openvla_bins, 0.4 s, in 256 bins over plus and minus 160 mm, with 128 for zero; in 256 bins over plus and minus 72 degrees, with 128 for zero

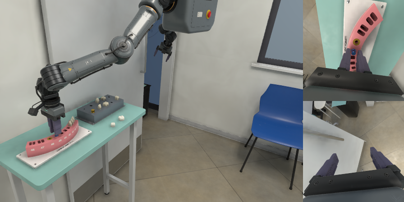R 77 -354 1727, -31 54 78, 91 40 8, 94. L -413 127 925, -6 90 42, -83 -28 48, 20. Base. Camera 618, 6 -90 -42

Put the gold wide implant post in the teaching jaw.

128 128 128 128 128 128 255 128 112 121 133 47 90 55 128 128 128
